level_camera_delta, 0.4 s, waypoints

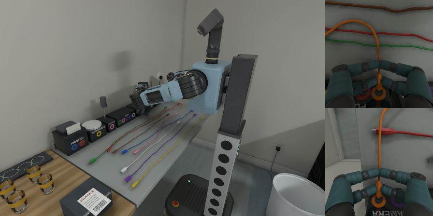R 85 546 1440, 2 100 -2, -51 -1 -86, 0, tips 19 -6 109, 19 6 109, -19 11 107, -19 -11 107. L -118 547 1112, 3 100 -2, -52 0 -86, 0, tips 18 6 109, 19 -6 109, -19 -10 108, -19 11 107. Base. Camera 566, 1 40 92, 100 -2 0

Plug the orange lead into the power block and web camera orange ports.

R494499504500500500500t500506495i500491493m500492495r500507495 L494501504500500500500t500495496i500509493m500507495r500493495 B500500500
